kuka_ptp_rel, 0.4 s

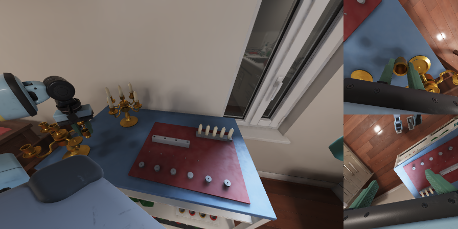R joints 139 34 -67 109 127 -115 88, 335 -147 479, 0 0 -100, 0 100 0, 110. L joints 81 110 -61 117 97 -85 66, 289 560 222, 0 3 -100, -83 55 2, 29. Torso joints 448. Base. Head 30 36. Camera 165 44 588, 70 40 -59, 50 -87 0

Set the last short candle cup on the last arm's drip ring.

R: PTP_REL {A1 -0.03, A2 0.03, A3 0.00, A4 -0.02, A5 -0.03, A6 -0.02, A7 -0.06}
L: PTP_REL {A1 -0.59, A2 5.46, A3 -4.17, A4 -5.85, A5 1.51, A6 3.84, A7 -1.05}
L: GRIP(0.1)
